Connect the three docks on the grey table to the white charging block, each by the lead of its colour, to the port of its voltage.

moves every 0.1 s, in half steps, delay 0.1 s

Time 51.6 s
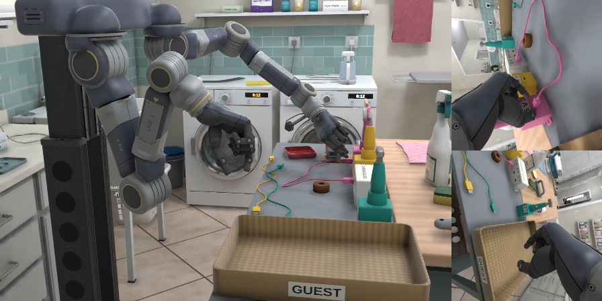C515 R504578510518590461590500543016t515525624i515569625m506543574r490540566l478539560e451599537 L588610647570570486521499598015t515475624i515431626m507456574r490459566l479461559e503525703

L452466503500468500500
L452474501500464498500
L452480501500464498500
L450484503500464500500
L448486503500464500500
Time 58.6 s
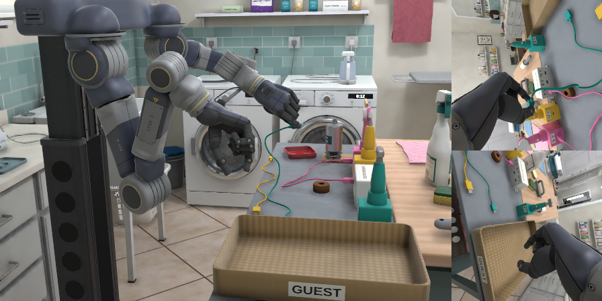C515 R504578509518590461590500543016t515525624i515569625m506543574r490540566l478539560e451599537 L545578602567569528461500592003t515466624i516442626m507455563r490457556l478458551e512551688

L508500397498530498500t502486496i502514495r500499500e538490440
L508506399498530498500t503483494i503516493e532490442
L510512400498530500500t503480493i504519493e526492443
L510518400500530500500t503477491i504521491
L512526402500530498500t504475490i503524489
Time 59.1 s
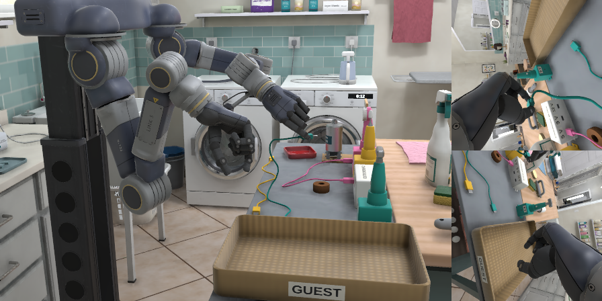C515 R503578509518590461590500543016t515525624i515569625m506543574r490540566l478539560e451599537 L548579572571569508488500599002t515466624i518443626m507455563r490457556l478458551e523549670

L512534404498530498500t505473489i502527487
L513546410498530500500t506473488i505526487
L514558418498530500500e507502451
L513568432498526500500
L513574450498522498500
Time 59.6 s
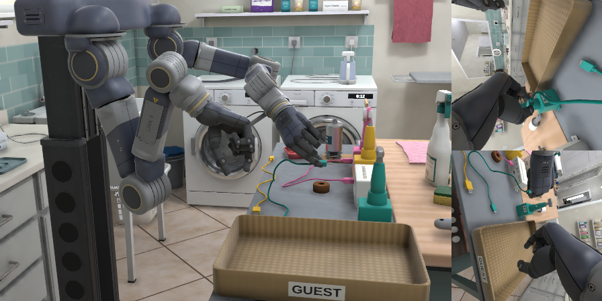C515 R503578509518590461590500543016t515525624i515569625m506543574r490540566l478539560e451599537 L552590545571569488516500599001t514465624i516443625m507455563r490457556l478458551e526549654

L511568471500516498500
L507550487500510500500
L504528498
L500512502t506481493i504519492
Lt505489497i502512496m500500499r500500499l500500499
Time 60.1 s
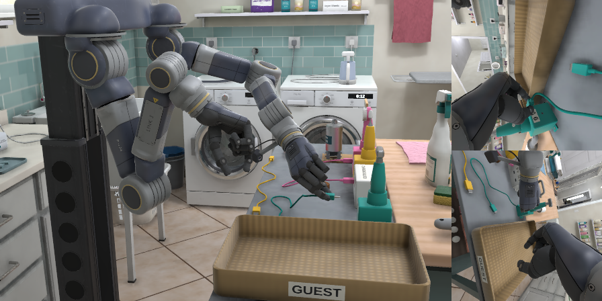C515 R503578509518590461590500543016t515525624i515569625m506543574r490540566l478539560e451599537 L554604536569569479529500596001t514465624i516443625m507455563r490457556l478458551e525553648

hold
hold
Lt503487496
hold
hold
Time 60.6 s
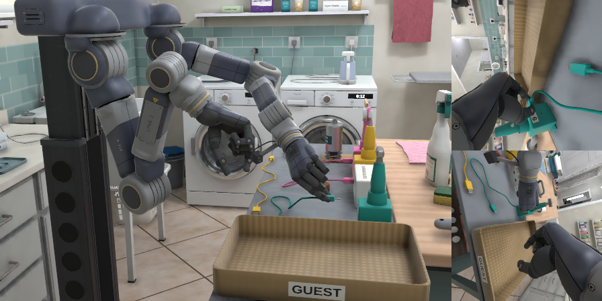C515 R503578509518590461590500543016t515525624i515569625m506543574r490540566l478539560e451599537 L554605536569569479529500596003t517467624i516442626m507455562r490457555l478458550e525553648

L498498502
hold
hold
L500512502500502498500
L502526502498504498500t501487496m500500501
L512538499498506498500
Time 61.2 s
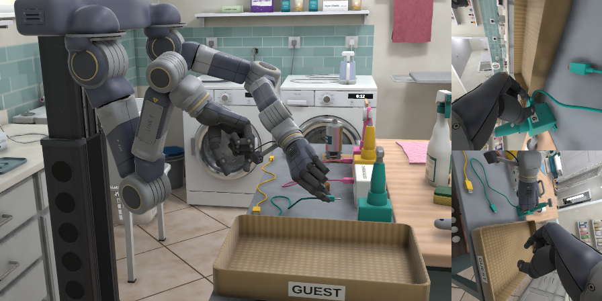C515 R503578509518590461590500543016t515525624i515569625m506543574r490540566l478539560e451599537 L555606537570569479529500596003t517466624i516442626m507455562r490457555l478458550e525554648

L522544496498506498500
L526534495498506498500
L524520496
L520508496
L514502499t500487496l501500501
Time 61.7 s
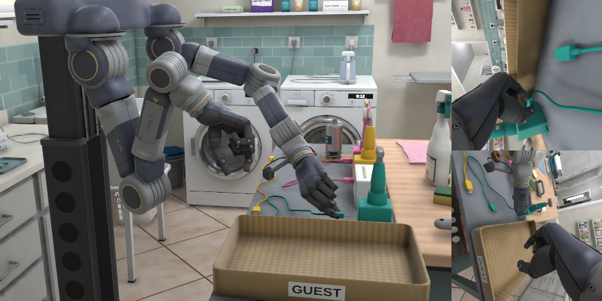C515 R504578509518590461590500543016t515525624i515569625m506543574r490540566l478539560e451599537 L561615535569567474534501594003t517466624i516442626m507455563r490457555l478458550e525555645

L506498499
L500498500
hold
hold
L500500500506492499500
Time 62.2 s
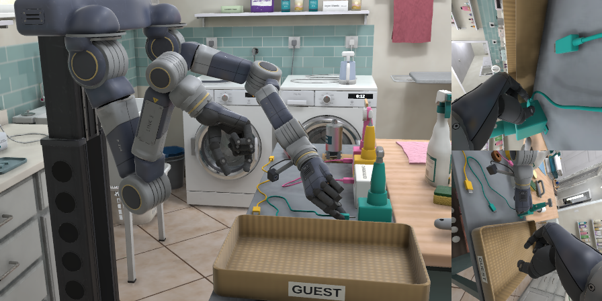C515 R503578509518590461590500543016t515525624i515569625m506543574r490540566l478539560e451599537 L563616535569567474534501594003t516466624i516442626m507455563r490457555l478458551e526553644

L502500498510486499500
L502498498506488499500
L506498497
L510498501500500500500
L513500505
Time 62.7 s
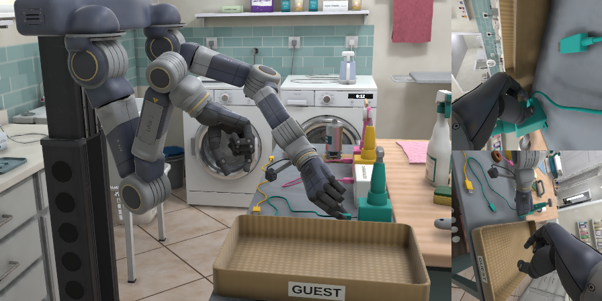C515 R503578509518590461590500543016t515525624i515569625m506543574r490540566l478539560e451599537 L564616534571568483526497596003t516466624i516442626m507455563r490457555l478458551e525555641

L513498505
L513500505
L509500505t501486495i502514495
Lt502483494i503516493
Lt502481493i503519492
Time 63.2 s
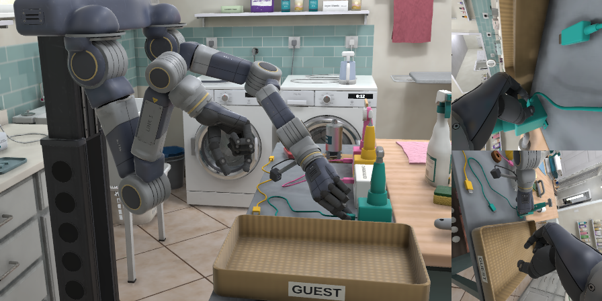C515 R503578509518590461590500543016t515525624i515569625m506543574r490540566l478539560e451599537 L566616534571568482527497596002t515466624i516442626m507455563r490457555l478458551e525553640

Lt503478492i504522491
L507498505t503474489i505525488
L513498507t503473488i505527487
L521500506
L527500507t503475489
